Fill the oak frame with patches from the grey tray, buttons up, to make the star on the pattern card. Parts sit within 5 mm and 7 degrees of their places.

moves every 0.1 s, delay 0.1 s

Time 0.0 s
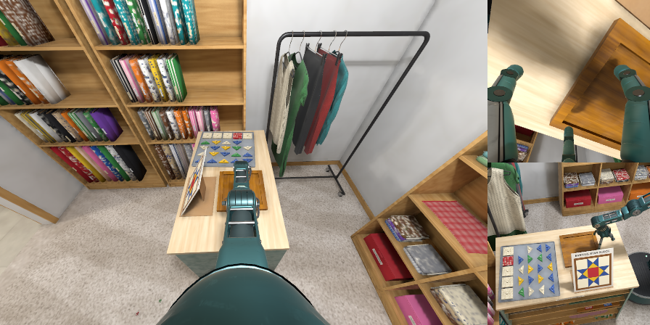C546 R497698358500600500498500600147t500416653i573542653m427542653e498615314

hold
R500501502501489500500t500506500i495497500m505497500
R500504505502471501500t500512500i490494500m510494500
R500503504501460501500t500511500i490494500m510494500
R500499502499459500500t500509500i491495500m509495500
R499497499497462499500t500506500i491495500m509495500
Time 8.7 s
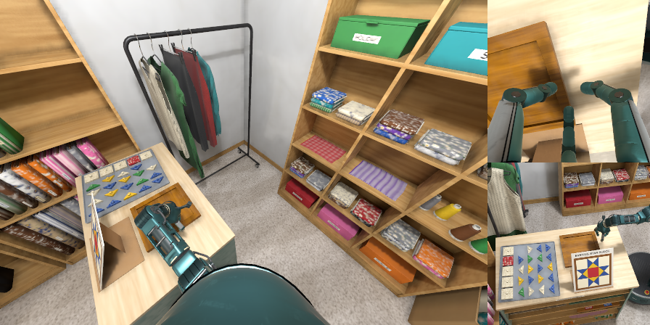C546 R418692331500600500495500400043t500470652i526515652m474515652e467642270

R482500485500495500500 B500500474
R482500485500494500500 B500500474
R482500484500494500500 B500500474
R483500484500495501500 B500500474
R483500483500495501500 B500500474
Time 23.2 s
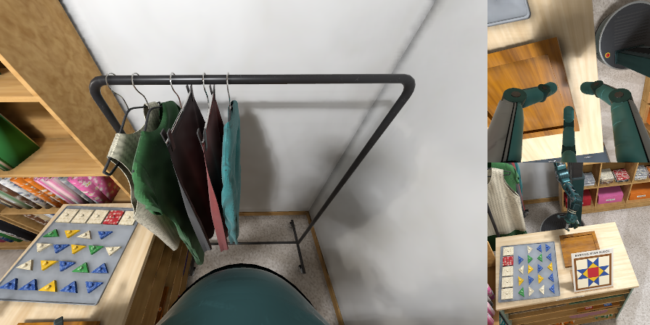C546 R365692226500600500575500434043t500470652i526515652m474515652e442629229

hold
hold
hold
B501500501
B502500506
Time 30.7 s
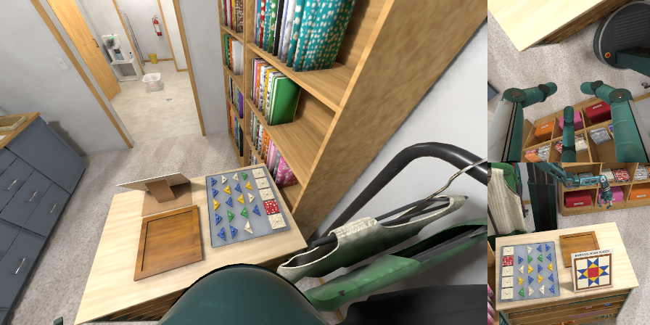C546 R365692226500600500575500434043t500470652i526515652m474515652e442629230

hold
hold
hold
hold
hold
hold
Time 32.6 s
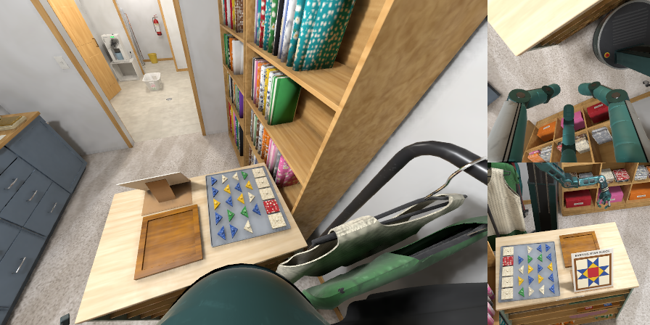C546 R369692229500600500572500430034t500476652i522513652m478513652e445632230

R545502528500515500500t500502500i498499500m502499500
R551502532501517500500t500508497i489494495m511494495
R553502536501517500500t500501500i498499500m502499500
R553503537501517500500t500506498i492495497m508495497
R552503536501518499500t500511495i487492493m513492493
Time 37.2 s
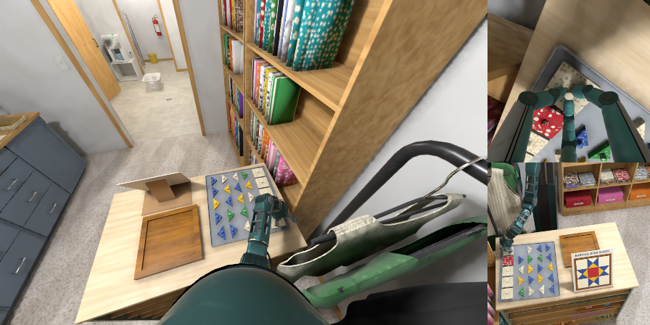C546 R544710347510599503405510469012t500486653i513508652m487507652e507645276

R500498499t500505497i495497497m505497497
R499493499500500500500t500510494i489494493m510494493
R497485499500499500500t500512493i486492491m514492491
R492479498500497500500t500511494
R481479494500492500500m512493493
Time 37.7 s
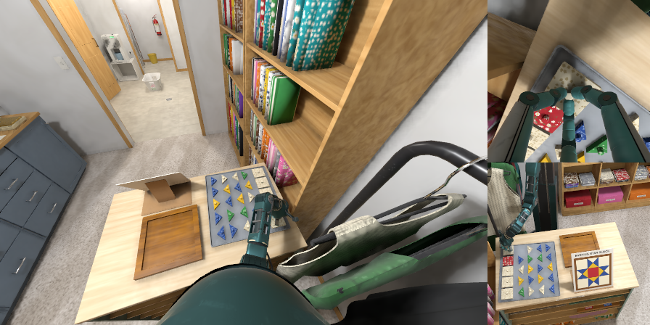C546 R543706346510599503406510468009t500488652i512507651m489506651e506646275

R468482489500487500500t500510495
R454489485500481500500
R445495483500477500500
R440499481500475500500
R440500482500475500500
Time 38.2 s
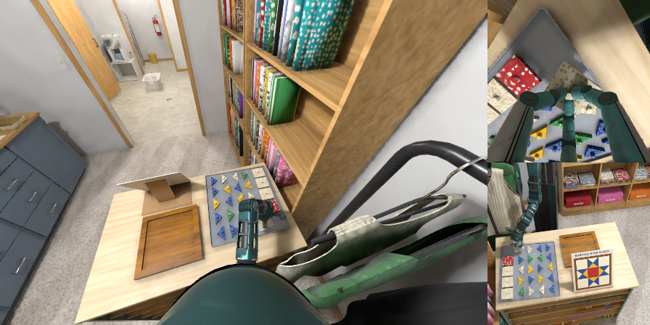C546 R521699340509599507420511441009t500488652i512507651m489506651e500650262

R440501481500475501500
R440501481500475501500
R439501481500475501500
R439500482500475501500
R440500482500475501500
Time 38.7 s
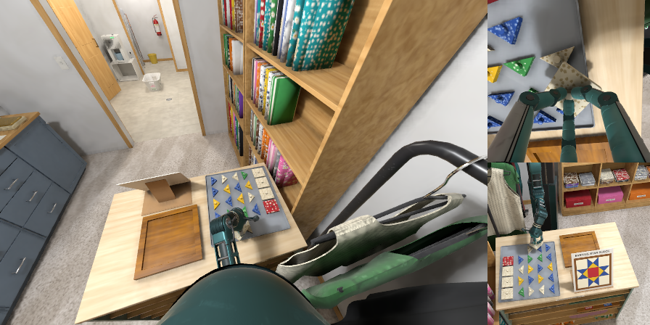C546 R489699330506599510455512411009t500488652i512507651m489506651e498652247

R439501482499475501500
R439501482499475501500
R439501482500475501500
R439501482500475501500
R440502482500475501500
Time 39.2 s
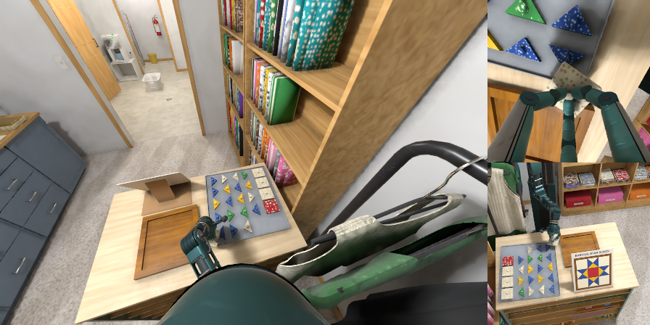C546 R456699320501599512500512401009t500488652i512507651m489506651e498652245

R445504484499477501500
R452505486499480501500
R465504490500486501500
R478503494500492501500
R491502498499496501500
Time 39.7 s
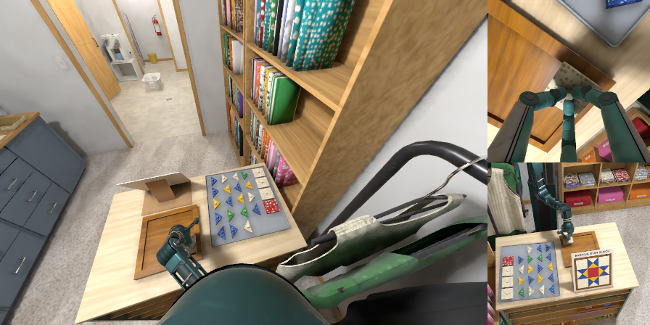C546 R432701312497599511533512407009t500488652i512507651m489506651e492652249

R497500500
R500500500500500501500
R500500500
hold
hold
hold
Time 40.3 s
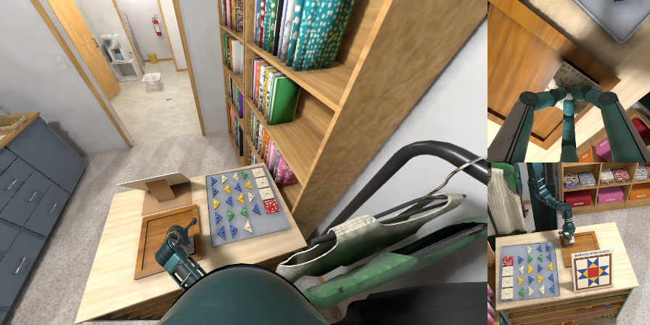C546 R431701312496599511535512407009t500488652i512507651m489506651e491652249

R500506500
R500512500501500500500
R501514500
R502512500
R502509500
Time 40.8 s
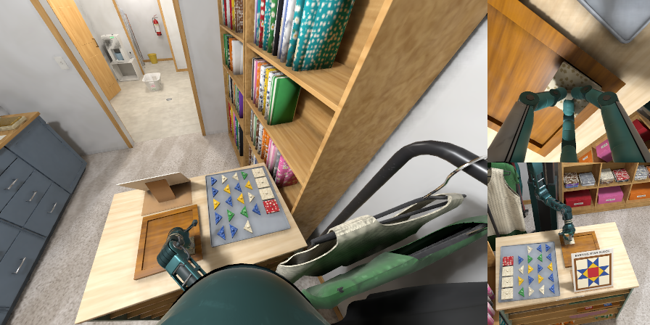C546 R431706312496599512535512407009t500488652i512507651m489506651e491652249

R501506500
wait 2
R501501500t500507497i490494495m509495495
Rt500503499i497498499m503498499
Rt500499500i501500500m499500500
R500500500i501501500m499501500
R500497500t500498500i502501500m498501500
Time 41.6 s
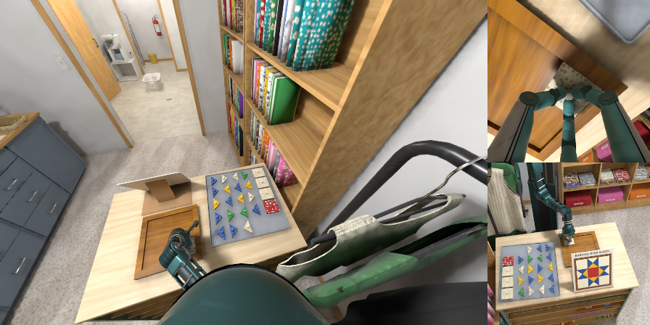C546 R431708312496599512535513407010t500486652i512507652m488507652e492652249

R501493500t500498500i502501500m498501500
R503488502499501500500t500497500i503502500m497502500
R508484504499504500500t500496500
R518483510499509499500m497502501
R530486516499514499500t500498500
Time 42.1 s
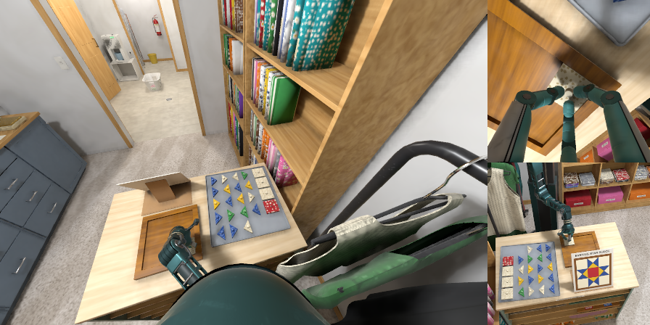C546 R433703313496599511533512406018t500483652i516509652m485509652e492652249

R543492523498519500500t500499500i501501500
R552497527498524500500t500499500i501501501
R557499530498526499500
R558499531499527499500
R558500531499527499500
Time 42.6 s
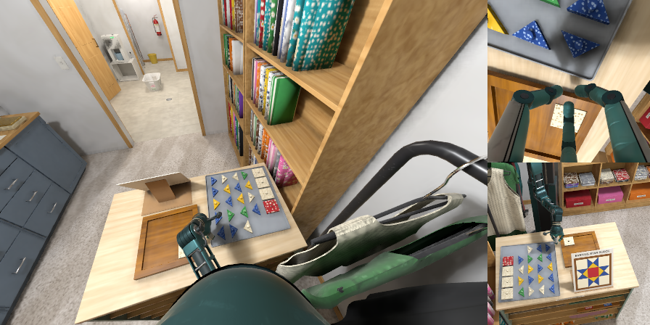C546 R456699325500600508497508400023t500480652i517510652m483510652e494652250

R557500530498527500500
R557499531498526500500
R558500531499527500500
R559500531499527500500
R559500531499527500500
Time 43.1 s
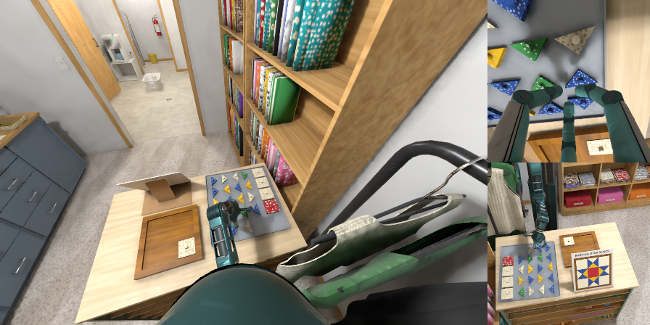C546 R487699341502600504450504414023t500480652i518510653m483510652e494651260

R558499531499527500500
R558500531499526500500
R559503532499526500500
R557507531500526500500
R551510527500523500500
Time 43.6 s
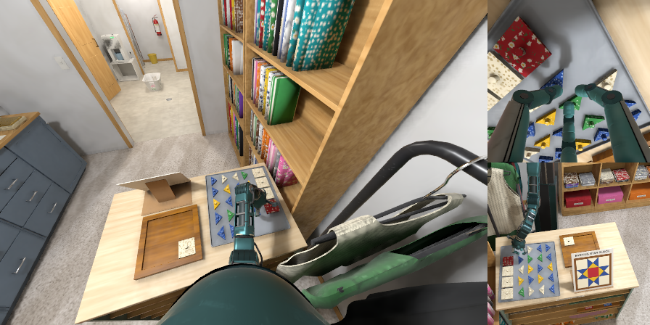C546 R518700357501600500415501448023t500480652i518510653m483510652e501643282

R543513523500520500500
R531512517500515500500
R520509511501509499500
R509506506501505499500
R502502502
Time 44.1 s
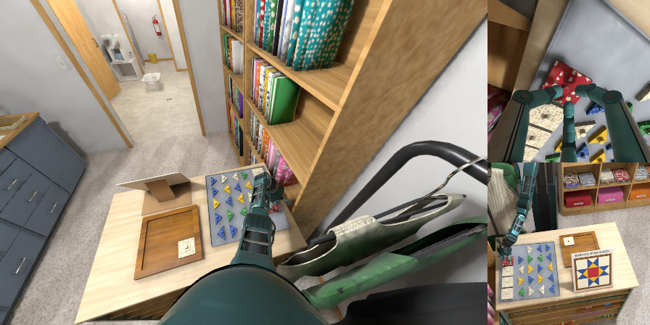C546 R539706367500600500403500478023t500480652i518510653m483510652e510628302

hold
hold
R500507500t500501500i498499500m501499500
R500514501t500505500i495497500m504498500
R500511501
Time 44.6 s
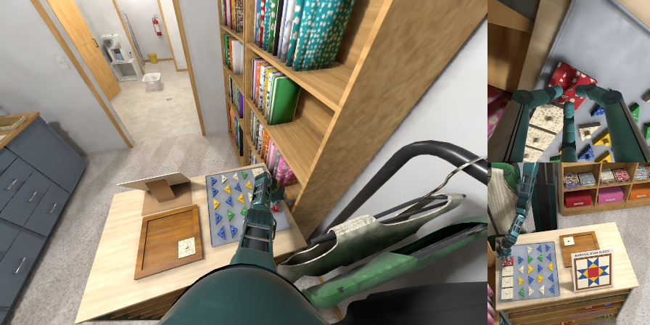C546 R540708368500600500402500480023t500480652i517510653m483510652e511626304

R499504500t500505500i495497500m504497500
Rt500505500i496498500m505497500
Rt500501499i497498498m503498498
R500497500t500504497i493496495m507496495
R500492500t500509495i487493492m512493492
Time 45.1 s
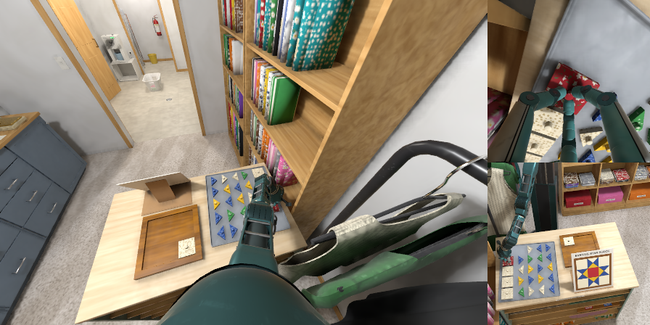C546 R539710368500600500402500479011t500486653i512507653m487507653e511623307

R497484500500499500500t500510495i486492492m514492492
R492480498500497500500
R481479494500493500500
R469482489500489500500
R457489485500485500500
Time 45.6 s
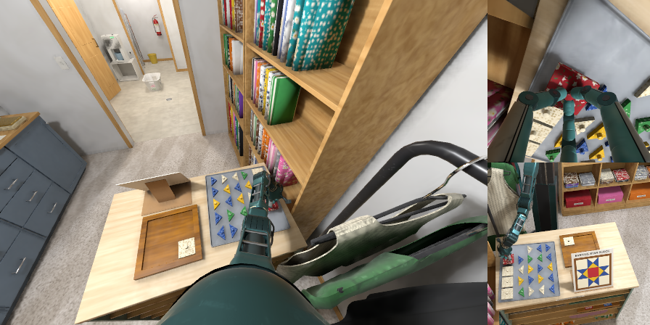C546 R535702367500600500403500475009t500487651i511506652m488507652e508631299

R447496483499482500500
R443499482499480500500
R442500481500479501500
R442500481500479501500
R443500481499480501500
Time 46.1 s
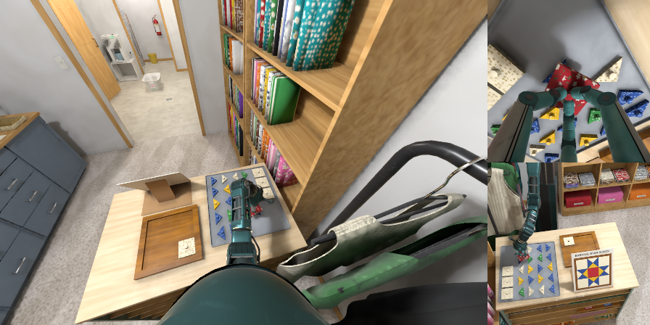C546 R508699358501600500417501444009t500487651i511506652m488507652e497643282

R443501482499480501500
R442501482500480500500
R442500482500480500500
R443500481500480501500
R443500482500479501500
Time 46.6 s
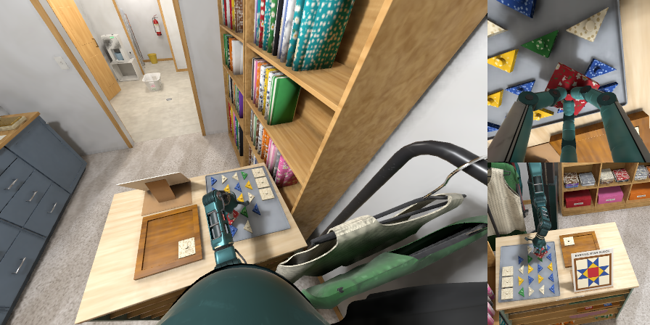C546 R477699348501600500443501418009t500487651i511506652m488507652e489647272

R443500481499479501500
R443500482499480501500
R443500482500480501500
R442500482500480501500
R442500482500480501500
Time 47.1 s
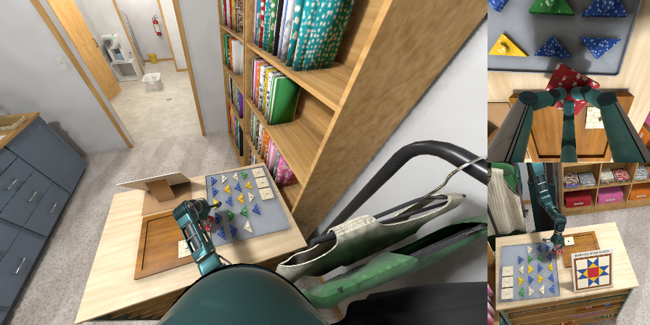C546 R446699338501600500478500402009t500487651i511506652m488507652e481647268

R443501482500480501500
R444502481499480500500
R449503483499482500500
R456504486500485501500
R469504490500489501500
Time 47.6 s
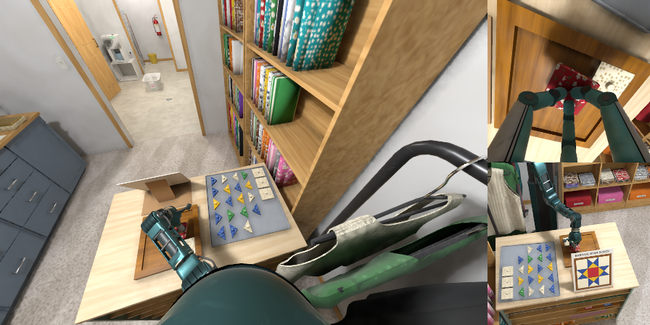C546 R417700329501600500515500401009t500487651i511506652m488507652e469643269

R481503494500493501500
R492501498
hold
R501500500500500501500
hold
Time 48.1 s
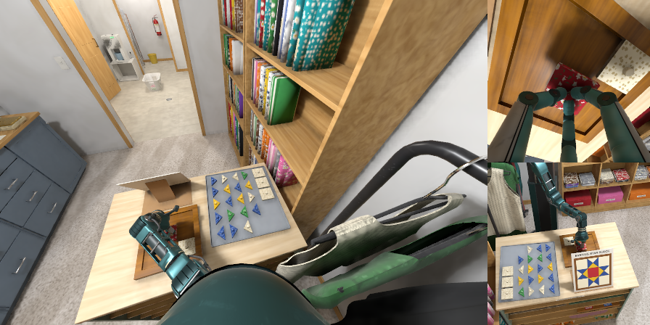C546 R407702326500600500526500403009t500487651i511506652m488507652e464640269

R500501500
R500506500
R500511500500501500500
R501513500
R501512500
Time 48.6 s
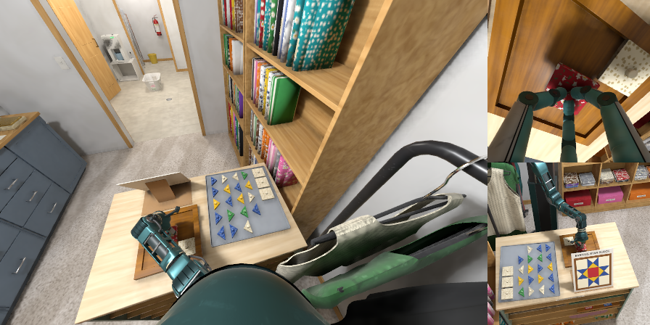C546 R407704326500600500526500403009t500487651i511506652m488507652e464641269

R501509500
R500506500
hold
hold
R501501500t500507497i491494495m510494495
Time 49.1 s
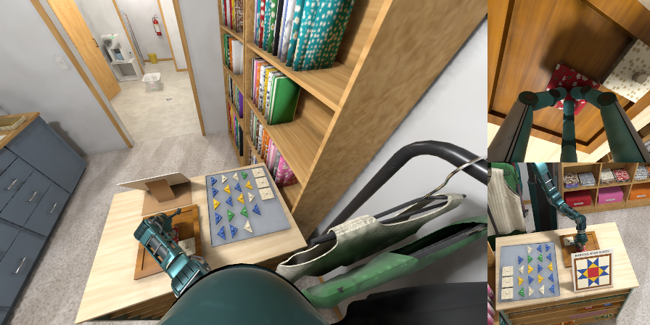C546 R407708326500600500525500403009t500487651i511506652m488507652e464640270

R501502500t500502499i497498498m503498498
Rt500499500i501500500m499500500
R500500499t500499500i501501500m499501500
R500497499t500498500i502501500m498501500
R500493500t500498500i502501500m498501500
R500487500t500497500i503501500m497501500
R500483500t500497500i503502500
